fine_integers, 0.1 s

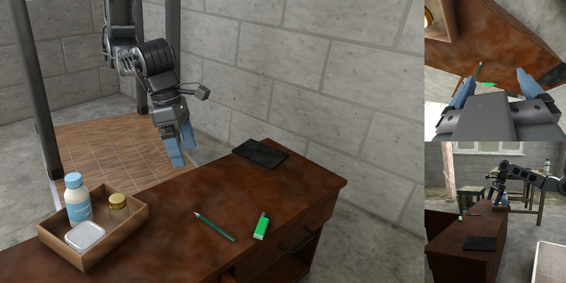R 691 -1 125, 29 18 -94, -74 66 -11, 94. Camera 1263 -293 528, -73 47 -50, 51 86 5
69103,-93,12497,-11694,25367,563,9400

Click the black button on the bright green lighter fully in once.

73532,2069,11232,-11179,25556,821,9400
